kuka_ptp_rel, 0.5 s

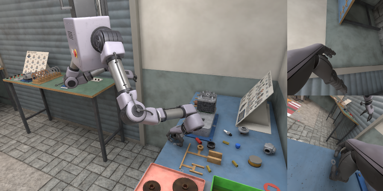R joints -8 37 87 77 -88 -103, 291 -396 2, -2 5 -100, -12 99 5, 14, tips 15 26 109, 23 67 109, 5 43 74, -11 40 66, -27 37 59. L joints -30 12 139 158 60 165, 344 282 169, 24 63 -74, -96 26 -8, 96, tips 15 12 123, 26 -105 124, 5 -106 125, -16 -106 122, -40 -102 103. Torso joints 541. Base. Camera -258 -1063 707, 44 80 -42, 86 -50 -6

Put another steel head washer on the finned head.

R: PTP_REL {A1 0.34, A2 -0.75, A3 -0.83, A4 -0.70, A5 -0.03, A6 -0.59}
R: GRIP(9.1)
R: SET_thumb({thumb_x 0.3, thumb_y 5.4, thumb_z 0.0})
R: SET_index({index_x 0.3, index_y -5.1, index_z 0.1})
L: PTP_REL {A1 0.01, A2 0.33, A3 0.06, A4 0.07, A5 0.16, A6 0.22}
